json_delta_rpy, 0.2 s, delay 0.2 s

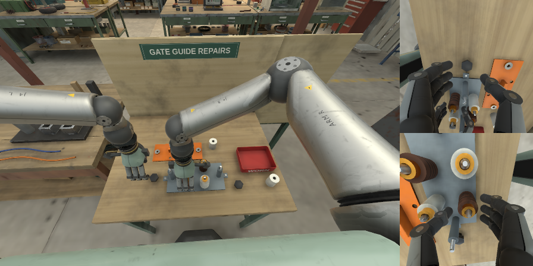R 382 39 919, -6 0 -100, -100 1 6, 54, tips 0 -36 145, 23 35 147, 0 35 147, -23 34 146. L 416 216 970, -1 1 -100, 100 -1 -1, 53, tips 0 36 145, 23 -34 147, 0 -35 147, -23 -35 147. Base. Camera 133 -3 1524, 64 -4 -77, -6 -100 0

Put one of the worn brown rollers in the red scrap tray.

{"right": {"position": {"x": 0.2, "y": 0.1, "z": -1.2}, "grip": 0.40, "thumb": {"thumb_x": 0.0, "thumb_y": 1.5, "thumb_z": 0.0}, "index": {"index_x": 0.0, "index_y": -1.7, "index_z": 0.2}, "middle": {"middle_x": 0.0, "middle_y": -2.1, "middle_z": 0.1}, "ring": {"ring_x": 0.0, "ring_y": -1.1, "ring_z": -0.1}}, "left": {"grip": 0.43}}
